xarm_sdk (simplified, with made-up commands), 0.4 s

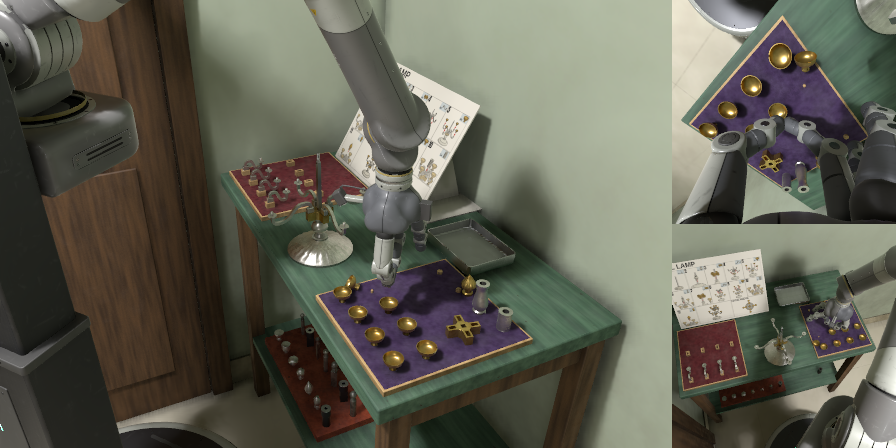R 306 -465 92, 0 0 -100, 100 10 0, 0, tips 0 -10 175, 30 106 170, 0 8 178, -30 106 170. Base. Camera -516 -772 712, 77 38 -51, 44 -90 -1
arm.set_servo_cartesian([306.2, -465.4, 91.9, 180.0, 0.1, 95.7])
arm.set_gripper_position(0)
arm.move_thumb(0.0, -10.1, 175.4)
arm.move_index(30.3, 105.9, 170.4)
arm.move_middle(0.0, 7.9, 177.6)
arm.move_ring(-30.3, 105.7, 170.5)
base.move(0.0, 0.0, 0.0)

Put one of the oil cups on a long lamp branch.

arm.set_servo_cartesian([298.9, -475.6, 89.8, 180.0, 0.2, 95.6])
arm.move_thumb(0.0, -1.4, 171.1)
arm.move_index(30.3, 95.3, 176.0)
arm.move_middle(0.0, -5.7, 171.3)
arm.move_ring(-30.3, 95.2, 176.1)
base.move(0.3, 0.0, 0.0)
